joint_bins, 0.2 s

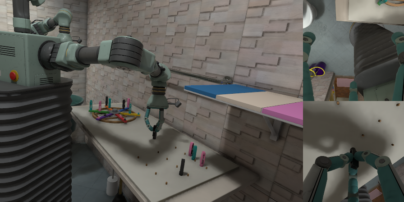R joints 68 114 -84 114 -123 100 -15, 157 -614 943, -17 -9 -98, -96 24 15, 7, tips 0 -9 145, 10 5 146, -14 7 146. L joints 107 20 -68 120 -110 132 -31, 326 54 1166, 0 0 -100, 0 -100 0, 142, tips 0 82 147, 71 -41 147, -71 -41 147. Torso joints 384. Base. Camera -642 -867 1279, 91 33 -25, 36 -93 10

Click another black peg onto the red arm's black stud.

129 113 136 142 126 138 162 12 128 128 128 128 128 128 128 128 128 128 128 128 128 128 128 128 255 128 128 128 128 128 128 128 128 128 128 128 128 128
